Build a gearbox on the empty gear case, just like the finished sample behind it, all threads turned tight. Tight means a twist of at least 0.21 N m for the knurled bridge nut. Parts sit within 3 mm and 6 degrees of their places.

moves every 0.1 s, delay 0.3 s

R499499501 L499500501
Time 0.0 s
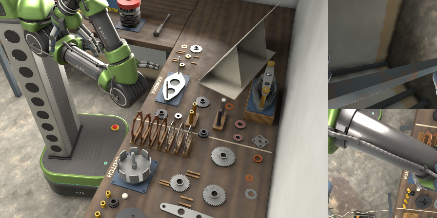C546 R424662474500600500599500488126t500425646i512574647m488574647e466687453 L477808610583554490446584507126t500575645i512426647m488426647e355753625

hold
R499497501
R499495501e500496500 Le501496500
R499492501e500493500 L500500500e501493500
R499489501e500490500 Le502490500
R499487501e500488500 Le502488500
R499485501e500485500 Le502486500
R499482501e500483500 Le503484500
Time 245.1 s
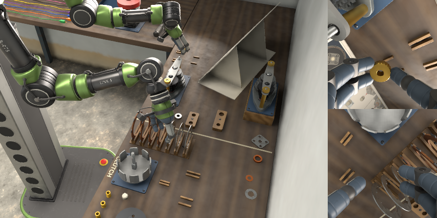C546 R494719432500600500451500587042t500470646i512529646m488529646e399676445 L517731566540591501447523582019t500518645i512481646m488482646e418674553

L498492496482464494500
L498492496482465494500
L498492496482465495500
L498493496481465496500
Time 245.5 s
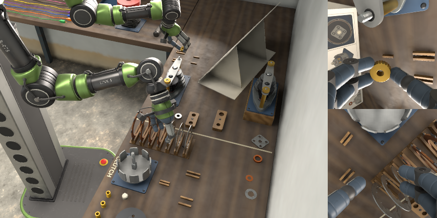C546 R494719432500600500451500587042t500470646i512529646m488529646e399676445 L517729565547588502425539553019t500518645i512481646m488482646e417674554

L498493496480465497500
L498494496480465497500
L497494495480465498500
L497494495480465498500
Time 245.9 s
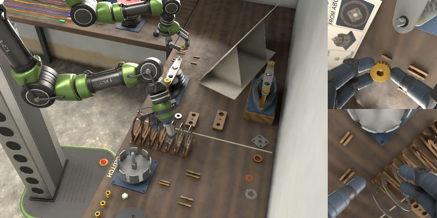C546 R494719432500600500451500587042t500470646i512529646m488529646e399676445 L517726564551586504414551503019t500518645i512481646m488482646e417674556

L498494495480465499500
L498494496481465500500
L498495495481465500500
L498495495481464501500
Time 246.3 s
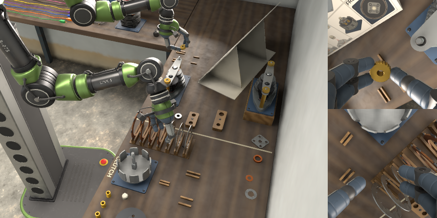C546 R494719432500600500451500587042t500470646i512529646m488529646e399676445 L516725562551586505424548457019t500518645i512481646m488482646e416675557

L498495495481464502500
L498495495481464502500
L498496494481464503500
L498496494482464503500
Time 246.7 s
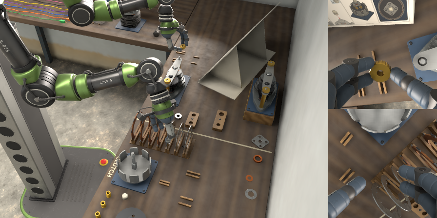C546 R494719432500600500451500587042t500470646i512529646m488529646e399676445 L516723561547588506449533420019t500518645i512481646m488482646e413675557

L498496494483464504500
L498496494483464505500
L499496493484464505500
L499497493485463506500
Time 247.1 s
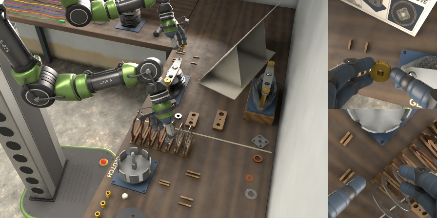C546 R494719432500600500451500587042t500470646i512529646m488529646e399676445 L516722559541591506487513402019t500518645i512481646m488482646e410676557

L498497492486463507500i500511496m500510497
L498497493487463508500
L498497492488463508500
L498498491489462509500
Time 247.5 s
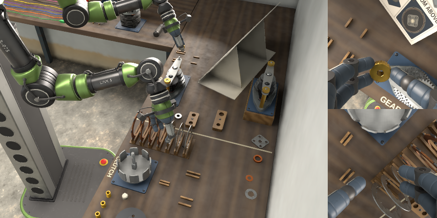C546 R494719432500600500451500587042t500470646i512529646m488529646e399676445 L515721556531595506529496404019t500518645i512481646m488482646e408676556

L498498490490462509500
L498499490492462510500
L498499489493463511500
L498500488495464511500
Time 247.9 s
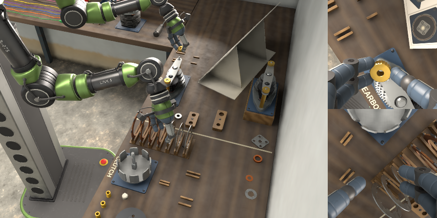C546 R494719432500600500451500587042t500470646i512529646m488529646e399676445 L515721554520598504564490423019t500518645i512482646m488482646e407676556

L498501486496468511500
L498502486498474510500
L497503485499482508500
L497503486500489505500
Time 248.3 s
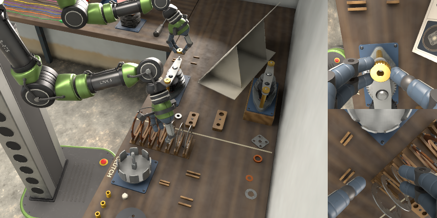C546 R494719432500600500451500587042t500470646i512529646m488529646e399676445 L514721550504600502592497462019t500518645i512482646m488482646e409676554

L497502490500494503500
hold
hold
hold
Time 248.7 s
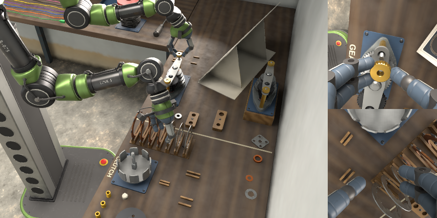C546 R494720432500600500451500587042t500470646i512529646m488529646e399676445 L513723545496600501597504478019t500518645i512482646m488482646e412676553

hold
L500501504500500501500
L501502508
L501503510499500501500
L501502510499500501500
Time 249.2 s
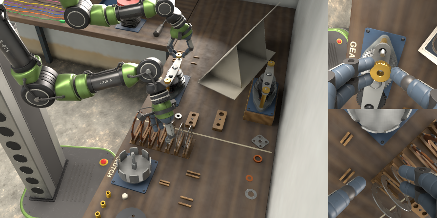C546 R494720432500600500451500587042t500470646i512529646m488529646e399676445 L513723545496600501598505479019t500518645i512482646m488482646e412676553

L500502507
L500502504
L499504502
L499505501
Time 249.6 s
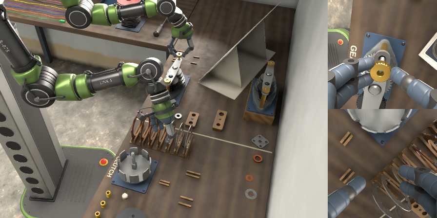C546 R494719432500600500451500587042t500470646i512529646m488529646e399676445 L514724548494600500598506479019t500518645i512482646m488482646e414675554

L499506500
L499506500
L499505500
L499505500
